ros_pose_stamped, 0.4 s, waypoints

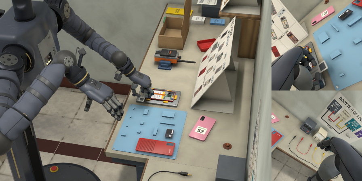R 430 -281 366, 0 0 -100, 100 0 0, 96, tips 15 -12 123, 21 106 124, 4 106 125, -13 107 122, -28 104 102. L 441 215 33, 0 0 -100, -100 -2 0, 9, tips 17 -30 106, 18 -63 108, 6 -43 68, -10 -41 61, -21 -41 55. Base. Camera 841 -1369 1339, -21 76 -61, 97 23 -4
right_pose: {position: {x: 0.4298, y: -0.2807, z: 0.3663}, orientation: {x: -0.707, y: -0.707, z: 0.000, w: 0.001}}
right_gripper: {position: 0.0960}
right_thumb: {thumb_x: 0.0149, thumb_y: -0.0120, thumb_z: 0.1231}
right_index: {index_x: 0.0211, index_y: 0.1056, index_z: 0.1242}
right_middle: {middle_x: 0.0039, middle_y: 0.1063, middle_z: 0.1253}
right_ring: {ring_x: -0.0125, ring_y: 0.1067, ring_z: 0.1216}
right_little: {little_x: -0.0282, little_y: 0.1044, little_z: 0.1022}
left_pose: {position: {x: 0.4410, y: 0.2150, z: 0.0327}, orientation: {x: 0.714, y: -0.700, z: 0.002, w: 0.000}}
left_gripper: {position: 0.0088}
left_thumb: {thumb_x: 0.0173, thumb_y: -0.0296, thumb_z: 0.1061}
left_index: {index_x: 0.0177, index_y: -0.0634, index_z: 0.1076}
left_middle: {middle_x: 0.0062, middle_y: -0.0434, middle_z: 0.0685}
left_ring: {ring_x: -0.0099, ring_y: -0.0408, ring_z: 0.0609}
left_little: {little_x: -0.0213, little_y: -0.0405, little_z: 0.0553}
base: {forward: 0.0000, left: 0.0000, turn_left: 0.000}

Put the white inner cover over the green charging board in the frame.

right_pose: {position: {x: 0.4295, y: -0.2810, z: 0.3663}, orientation: {x: -0.707, y: -0.707, z: 0.000, w: 0.000}}
left_pose: {position: {x: 0.4433, y: 0.2700, z: 0.0217}, orientation: {x: 0.704, y: -0.710, z: 0.002, w: 0.000}}
left_gripper: {position: 0.0066}
left_thumb: {thumb_x: 0.0173, thumb_y: -0.0301, thumb_z: 0.1060}
left_index: {index_x: 0.0177, index_y: -0.0605, index_z: 0.1064}
left_middle: {middle_x: 0.0062, middle_y: -0.0434, middle_z: 0.0684}
left_ring: {ring_x: -0.0100, ring_y: -0.0410, ring_z: 0.0615}
left_little: {little_x: -0.0205, little_y: -0.0402, little_z: 0.0556}
